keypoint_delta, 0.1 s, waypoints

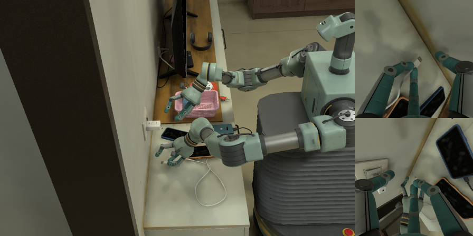R -73 1111 1373, -61 71 -35, 78 61 -13, 29, tips 0 -54 147, 6 3 150, -6 3 150. L -116 1240 1235, -61 79 8, -78 -62 10, 34, tips 0 58 147, 7 -4 146, -7 -4 146. Base. Camera 1280, -4 63 77, 100 7 0

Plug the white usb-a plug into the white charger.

R500500500512509498488491502i493499496m506499496 L523467507497498502504504501t500500500i484501492m515502492 B500500501
